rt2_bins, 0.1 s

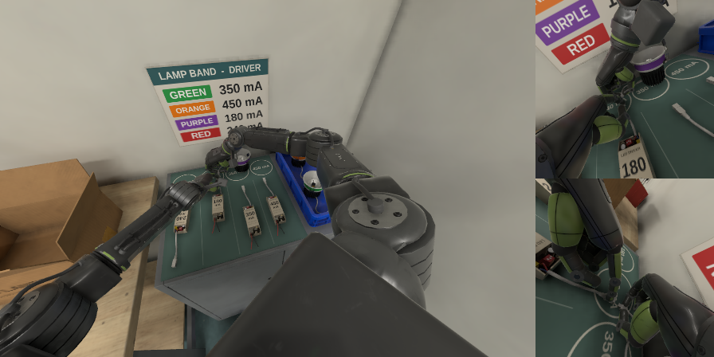R 607 -312 901, 15 -6 -99, 69 72 6, 0, tips 17 34 107, 19 54 108, 6 43 64, -10 41 57, -21 41 52. L 521 -241 902, 1 -29 -96, -85 51 -17, 0, tips 33 -78 95, 29 -113 120, 5 -40 64, -10 -38 59, -22 -37 54. Base. Head -47 47. Camera 74 -58 1447, 47 -50 -73, -73 -69 0

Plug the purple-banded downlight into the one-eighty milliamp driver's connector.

0 127 130 128 128 128 133 255 128 129 127 128 127 127 128 128 128 128 128 128 128 128 128 128 128 128 128 128 128 255 128 128 128 128 128 128 128 128 128 128 128 128 128 128 128 128 128 128 128 128
